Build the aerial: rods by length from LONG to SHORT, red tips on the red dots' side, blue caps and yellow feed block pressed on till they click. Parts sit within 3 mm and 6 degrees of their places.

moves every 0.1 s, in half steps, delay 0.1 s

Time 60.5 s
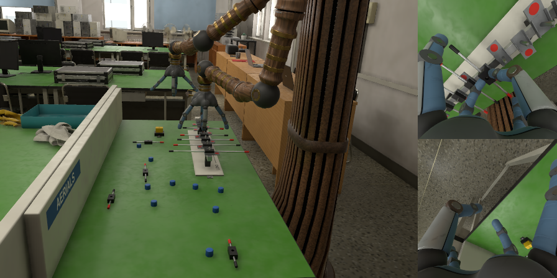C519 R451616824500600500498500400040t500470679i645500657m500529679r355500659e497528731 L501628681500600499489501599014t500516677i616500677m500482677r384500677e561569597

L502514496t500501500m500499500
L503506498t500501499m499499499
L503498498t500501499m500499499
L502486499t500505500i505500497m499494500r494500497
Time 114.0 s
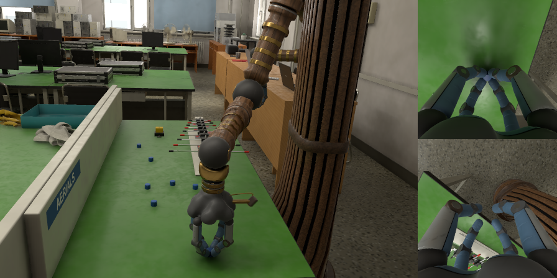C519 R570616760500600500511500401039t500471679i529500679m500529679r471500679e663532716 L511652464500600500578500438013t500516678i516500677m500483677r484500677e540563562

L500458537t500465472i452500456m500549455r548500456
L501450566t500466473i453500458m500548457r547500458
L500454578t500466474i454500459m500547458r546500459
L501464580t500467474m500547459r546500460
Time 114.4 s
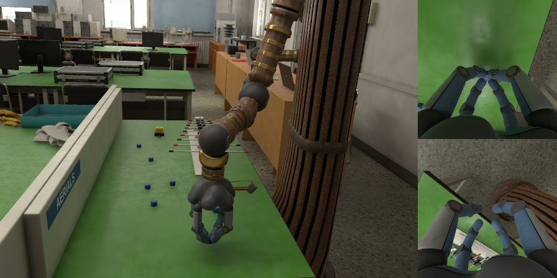C519 R570616760500600500511500401039t500471679i529500679m500529679r471500679e663532716 L510643471500600499578499438012t500515677i516500677m500483677r484500677e548566568

L501468580i454500460
L500470578t500467475r545500461
L500474581
L502476584
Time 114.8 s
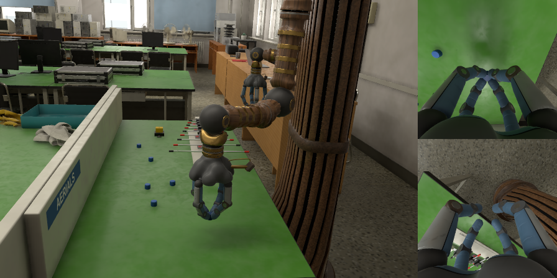C519 R570616761500600500511500401039t500471679i529500679m500529679r471500679e663532716 L510636488501600498578498438012t500515677i516500677m500483677r484500677e573570572

L500474597
L498472614i455500461m500546460
L499470629
L499468636
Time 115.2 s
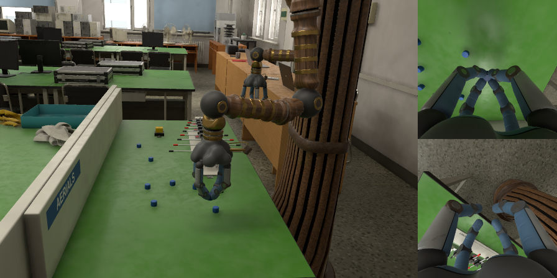C519 R570616760500600500511500401039t500471679i529500679m500529679r471500679e663532716 L510631505500600498578499438012t500515677i516500677m500483677r484500677e595569568

L498470639
L498472639
L498474639
L496476640
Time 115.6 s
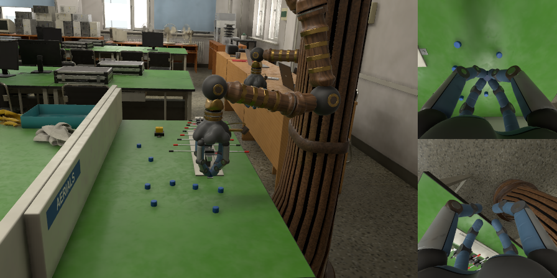C519 R570616761500600500511500401039t500471679i529500679m500529679r471500679e663532716 L510623538500600498578499438012t500515677i516500677m500483677r484500677e609565567

L496480640
L498482639
L496482640
L496486640
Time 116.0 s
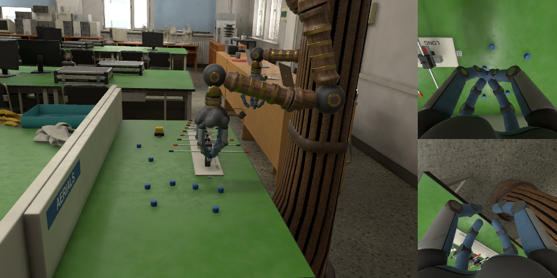C519 R570616761500600500511500401039t500471679i529500679m500529679r471500679e663532716 L509618569500600498579499438012t500515677i516500677m500483677r484500677e612564567

L495492634
L497498624
L497508605
L499518579
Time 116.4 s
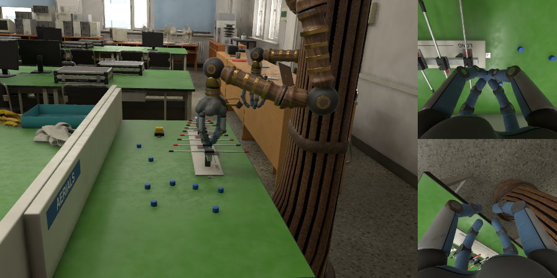C519 R570616761500600500511500401039t500471679i529500679m500529679r471500679e663532716 L509616594500600499579499438012t500515677i516500677m500483677r484500677e606566569

L498524549
L500522521
L501518502
L501510497
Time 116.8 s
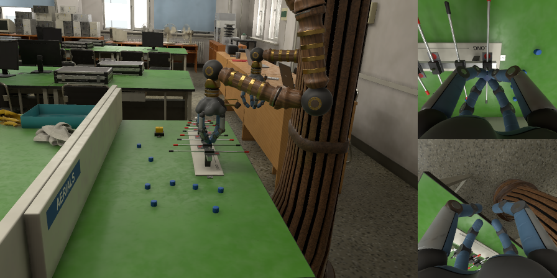C519 R570616761500600500511500401039t500471679i529500679m500529679r471500679e663532716 L509621610500600499578499438012t500515677i516500677m500483677r484500677e603567570

L501504497
L499502498
hold
hold
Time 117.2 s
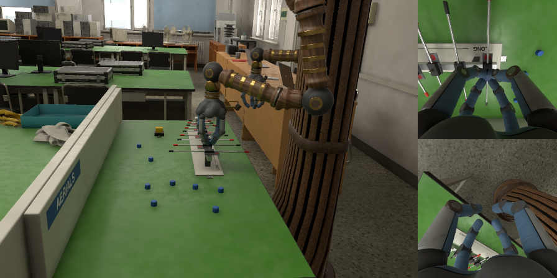C519 R570616761500600500511500401039t500471679i529500679m500529679r471500679e663532716 L509622610500600499578500438012t500515677i516500677m500483677r484500677e603567570

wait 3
L501500497
hold
L501502497
hold
L501500497m499546460r544500462
hold
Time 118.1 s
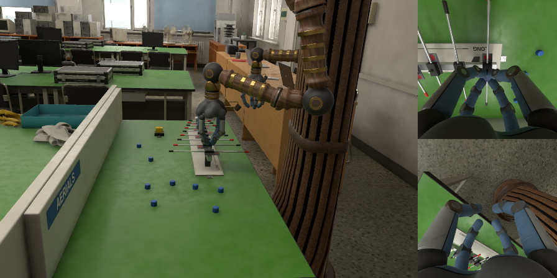C519 R570616761500600500511500401039t500471679i529500679m500529679r471500679e663532716 L509622610500600500578500438012t500515677i516500677m500483677r484500677e603567570

L498504497
L498510497503500501500
L500514496
L501514497
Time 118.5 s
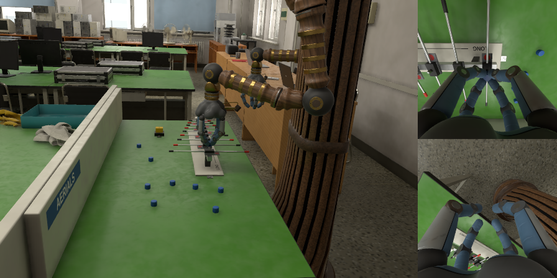C519 R570616761500600500511500401039t500471679i529500679m500529679r471500679e663532716 L508623609500600500578500438012t500515677i516500677m500483677r484500677e604567570

L500510500
L499510498
hold
hold
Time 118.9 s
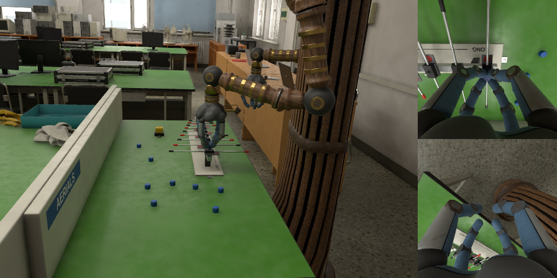C519 R570616761500600500511500401039t500471679i529500679m500529679r471500679e663532716 L509626609500600501578501438012t500515677i516500677m500483677r484500677e604567570

hold
L499504498t500481488i472500482m500529481r528500482
L499506498t500498499i497500499m500503499r503500499
Lt500501500i501500500m500499500r499500500
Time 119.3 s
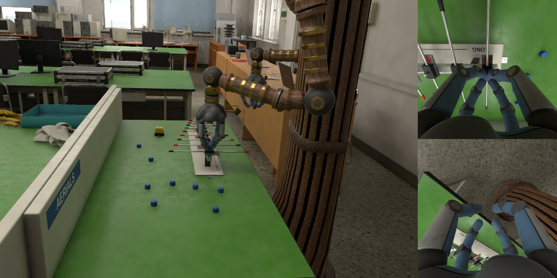C519 R570616761500600500511500401039t500471679i529500679m500529679r471500679e663532716 L509626609500600501578501438012t500515677i516500677m500483677r484500677e604567570

Lt500501499i501500499m500499499r499500499
Lt500501499i501500499m500499499r499500499
L501498497t500502499i501500499m500499499r498500499
L501488497t500509500i508500500m500492500r491500500
L500474496t500510501i511500501m500490501r490500501
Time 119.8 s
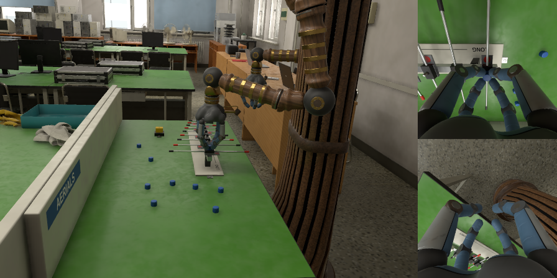C519 R570616761500600500511500401039t500471679i529500679m500529679r471500679e663532716 L509627609500600501578501438019t500519677i519500678m500480678r481500677e604567570

L501462486i509500501m500492501
L502460467t500503501i504500501
L505472433r499500501e517494486
L508488401
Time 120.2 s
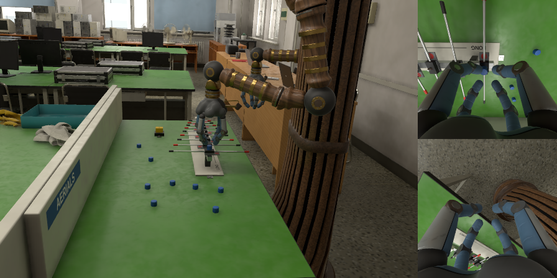C519 R570616761500600500511500401039t500471679i529500679m500529679r471500679e663532716 L509619606499600501578501438038t500528678i529500678m500471678r471500678e605567570

L511504377
L510514368
L510524368
L509530371
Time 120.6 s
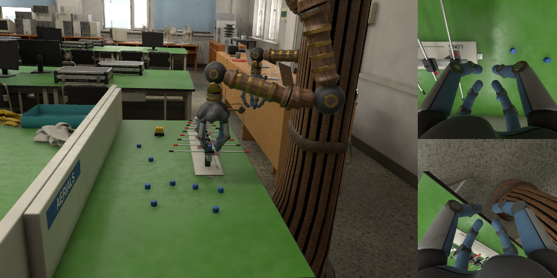C519 R570616761500600500511500401039t500471679i529500679m500529679r471500679e663532716 L510619585500600501578501438038t500529679i529500679m500471678r471500679e612564566

L509534371
L510538372
L510544375
L507550379
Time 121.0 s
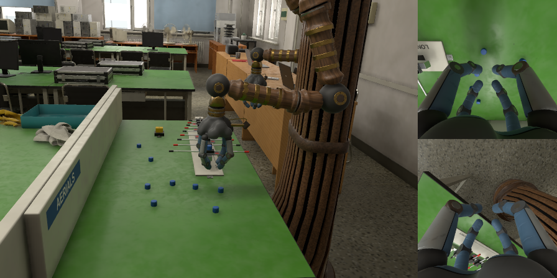C519 R570616761500600500511500401039t500471679i529500679m500529679r471500679e663532716 L513625556500600502578501438038t500529679i529500679m500471678r471500679e615563566

L507554390
L506554405
L504554431496500500500
L501552458
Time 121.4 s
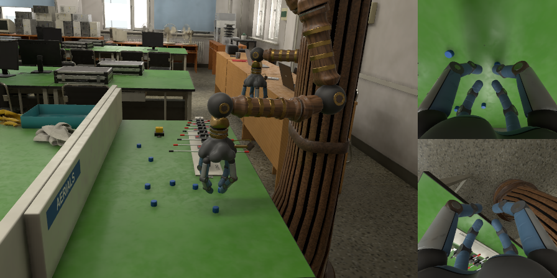C519 R570616761500600500511500401039t500471679i529500679m500529679r471500679e663532716 L515638529500600502578501438038t500529679i529500679m500471678r471500679e611565566

L500540479
L498526497
L499512503
hold
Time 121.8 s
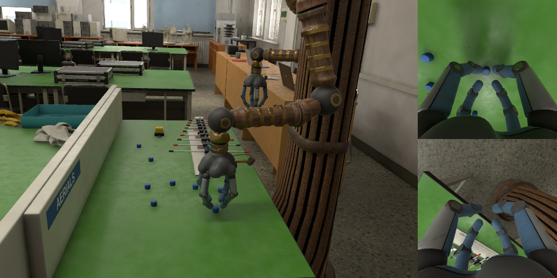C519 R570616761500600500511500401039t500471679i529500679m500529679r471500679e663532716 L515647523500600501578500438038t500529679i529500679m500471678r471500679e609565566

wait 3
L498500501
hold
L498500501
hold
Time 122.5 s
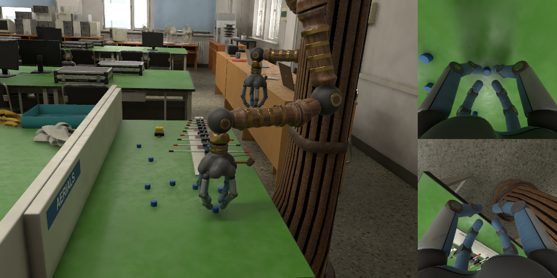C519 R570616761500600500511500401039t500471679i529500679m500529679r471500679e663532716 L515647523500600500578500438038t500529679i529500679m500471678r471500679e609565566

hold
L501516502t500498500i498500500m500502500r503500500
L503528501t500492500i492500500m500507500r509500500
L503524501t500489500i489500500m500511500r512500500
L500512500t500493500i490500500m500511500r506500499
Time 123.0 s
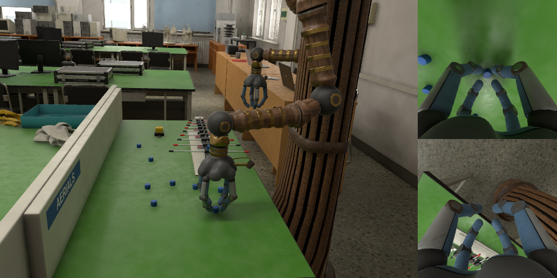C519 R570616761500600500511500401039t500471679i529500679m500529679r471500679e663532716 L515650523500600500578500438033t500526679i527500679m500473679r474500679e609565566

Lt500495500i495500500m500505500r506500499
L500500500t500499500i499500499m500501499r502500499
Lt500485491i477500486m500522486r524500486
L500498500t500472480i460500469m500539469r540500469
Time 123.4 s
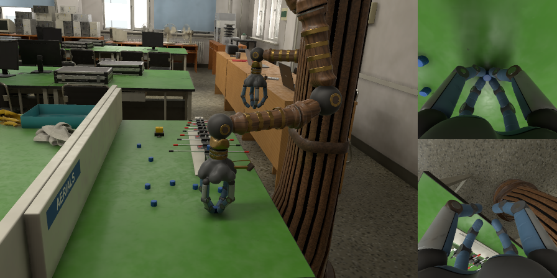C519 R570616761500600500511500401039t500471679i529500679m500529679r471500679e663532716 L515652523500600500578500438018t500518679i519500679m500481679r481500679e609565566

L500488500t500476484i465500475m500534476r535500475
L499474507t500477484i465500474m500534475r534500475
L496456530t500475483i462500471m500536473r537501472
L496442558t500474482i462499470m500537472r538501471
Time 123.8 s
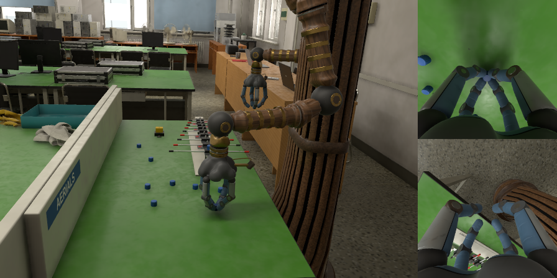C519 R570616761500600500511500401039t500471679i529500679m500529679r471500679e663532716 L515650524500600500578500438013t500516677i517500678m500483677r484500677e609565566

L494438586t500472480i459499467m500539469r540501468
L490442609t500469476i455499461m500544463r544501462
L487446620t500466472i451499455m500547457r548501456
L489450623t500464470i450499451m500549454r549501453
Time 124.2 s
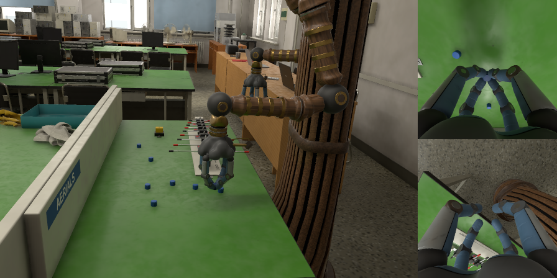C519 R570616761500600500511500401039t500471679i529500679m500529679r471500679e663532716 L514636541500600499578500438013t500516677i517500678m501483677r485500677e615563566

L489456626i449499450m500550453r549501452
L489460626m500550452r550501452
L489462626
L488464629
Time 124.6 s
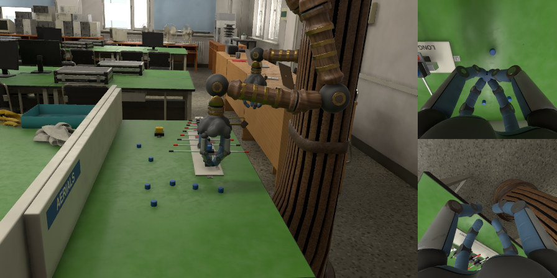C519 R570616761500600500511500401039t500471679i529500679m500529679r471500679e663532716 L512626568500600499579500438012t500515677i517500677m501483677r485499677e615563567

L486468630
L488472629
L488476629
L489480626
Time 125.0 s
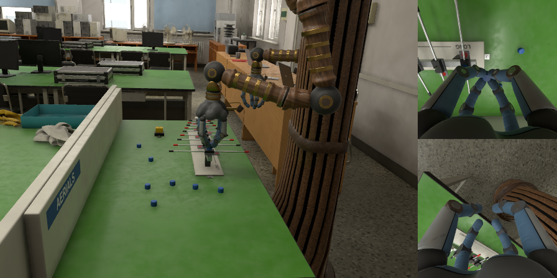C519 R570616761500600500511500401039t500471679i529500679m500529679r471500679e663532716 L509619597500600499579500438012t500515677i517500677m501483677r485499677e608566569

L490490616
L492500603i448499449
L493514577
L495524551
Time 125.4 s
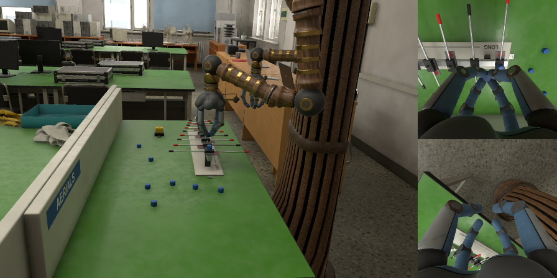C519 R570616761500600500511500401039t500471679i529500679m500529679r471500679e663532716 L507616623500600499578500438012t500515677i517500677m501483677r485499677e596569574

L498524524
L501518506
L501512497t501466472i450498452m499548455r548502455
Lt501470478i455498461m499543464r543502464
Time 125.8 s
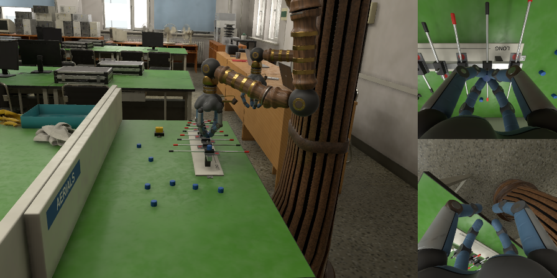C519 R570616761500600500511500401039t500471679i529500679m500529679r471500679e663532716 L507621630500600499578499438012t500515677i517500677m501483677r485499677e593570575

L499502498t501475482i460498468m500538471r538502471
Lt501474482
Lm500538470
hold
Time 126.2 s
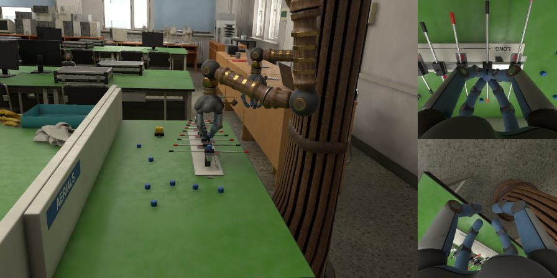C519 R570616761500600500511500401039t500471679i529500679m500529679r471500679e663532716 L506622630500600500578500438013t500515677i517500678m500483677r485500677e593570575

hold
hold
L502500495
hold
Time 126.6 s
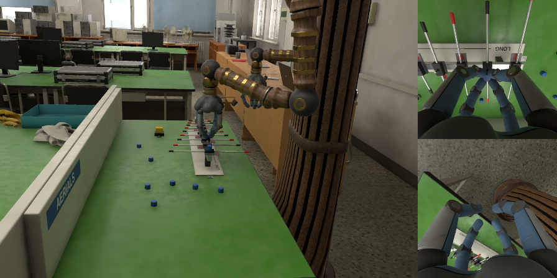C519 R570616761500600500511500401039t500471679i529500679m500529679r471500679e663532716 L506622630500600500578500438013t500515677i517500678m500483677r485500677e593570575

hold
hold
L501506497
L499514498502502499500
L499516498t501474481i460498467r538500469
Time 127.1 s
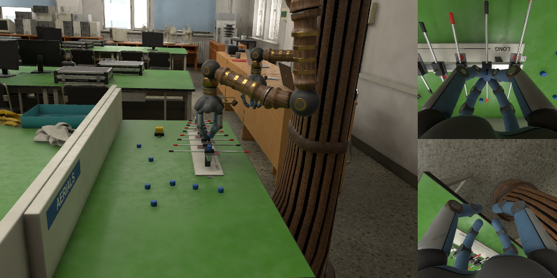C519 R570616761500600500511500401039t500471679i529500679m500529679r471500679e663532716 L507622630500600500578500438013t500515677i517500678m500483677r485500677e593570575

L501514497
L501512497
L501510497
Lt501474482m501538471
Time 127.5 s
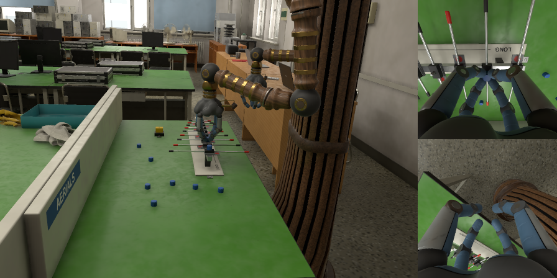C519 R570616761500600500511500401039t500471679i529500679m500529679r471500679e663532716 L506625630500600501578500437013t500515677i517499677m500483677r485500677e593570575

Lt501474482
Lt501474481
Lt501474482r538501470
Lt501480487i468499477m500530479r530501479
L501502497t500493496i488500494m500511494r511500494
L501504497t500501500i501500500m500499500r499500500
L501504497t500501500
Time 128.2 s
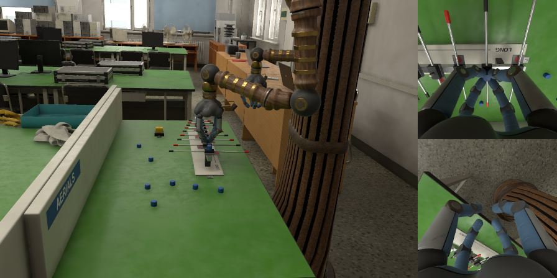C519 R570616761500600500511500401039t500471679i529500679m500529679r471500679e663532716 L506626630500600501578500437014t500516677i517499678m500482677r484500678e594569575

Lt500501499i501500499m500499499r499500499
Lt500502499i501500499m500499499r499500499
L502498499t500506500i505500500m500495500r494500500
L502486499t500510502i510500501m500490501r488501501
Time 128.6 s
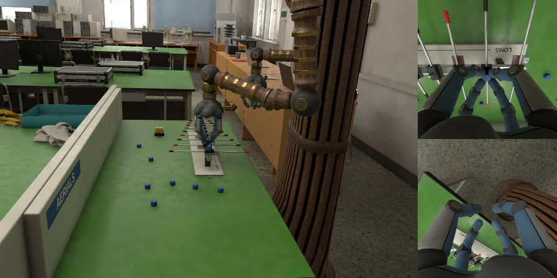C519 R570616761500600500511500401039t500471679i529500679m500529679r471500679e663532716 L506627630500600501578500437019t500518677i520499678m500480678r482499678e594569575

L500474496i508501501m500492501r491501501
L501470486t500505501
L506472469r498500501
L513478438
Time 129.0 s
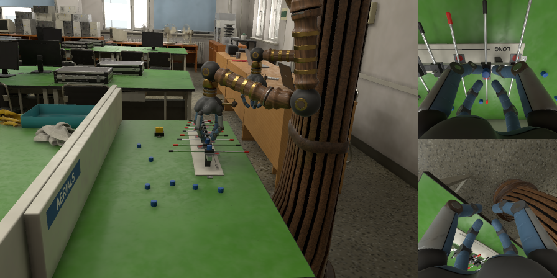C519 R570616761500600500511500401039t500471679i529500679m500529679r471500679e663532716 L507622628500600501578500437037t500528679i528500679m500471678r472500678e594569575

L518488407e549488470
L524502383
L527512370
L528520367m500500501
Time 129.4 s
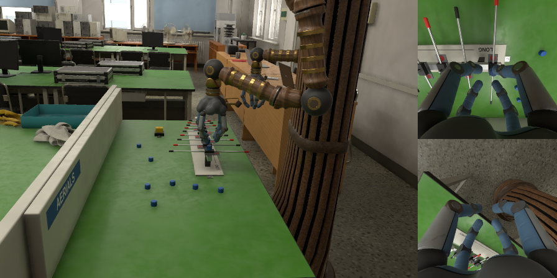C519 R570616761500600500511500401039t500471679i529500679m500529679r471500679e663532716 L510620610500600501578501437038t500529679i529500679m500471678r471500679e604567569

L526526368
L526538371
L524550376
L521562391
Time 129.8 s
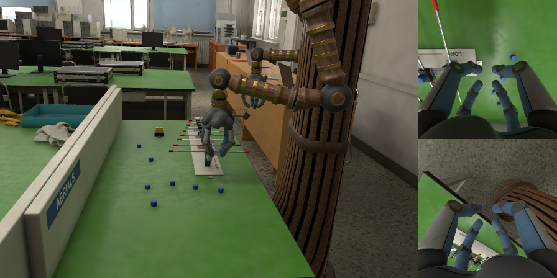C519 R570616761500600500511500401039t500471679i529500679m500529679r471500679e663532716 L516626582500600501578501437039t500529679i529500679m500470679r471500679e618562565

L517568412
L511568443
L506564469
L502548487
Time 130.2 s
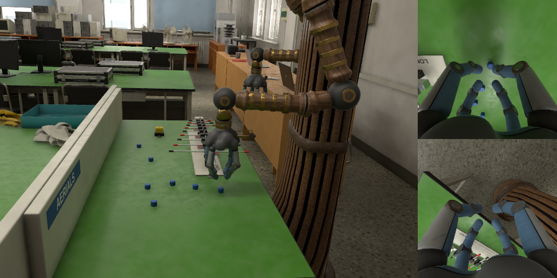C519 R570616761500600500511500401039t500471679i529500679m500529679r471500679e663532716 L520640562501600502578500437039t500529679i529500679m500471679r471500679e623560563

L501528497
L500512500
hold
hold
